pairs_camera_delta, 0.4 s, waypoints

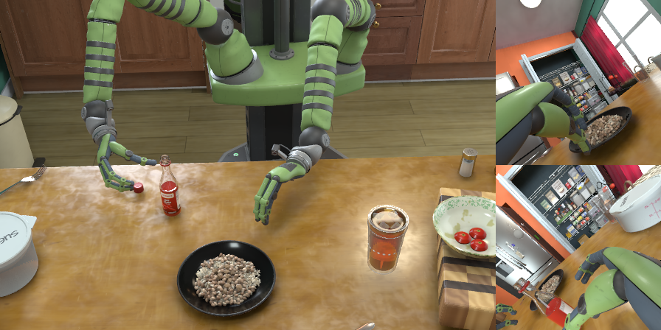R -277 20 1651, 85 50 -17, -47 57 -67, 86, tips 15 -9 143, 23 91 144, 6 92 143. L 40 127 1533, -34 94 -4, 38 18 91, 17, tips 15 -25 147, 23 -57 143, 6 -57 143. Camera 1139, -3 -78 -63

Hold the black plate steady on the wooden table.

R: position x=+15 y=+10 z=-1 thumb thumb_x=+0 thumb_y=+0 thumb_z=-1 index index_x=+0 index_y=+0 index_z=+0 middle middle_x=+0 middle_y=+0 middle_z=+0 | L: position x=-5 y=+9 z=+1 grip=+1 thumb thumb_x=+0 thumb_y=+0 thumb_z=+0 index index_x=+0 index_y=+0 index_z=+0 middle middle_x=+0 middle_y=+0 middle_z=+0
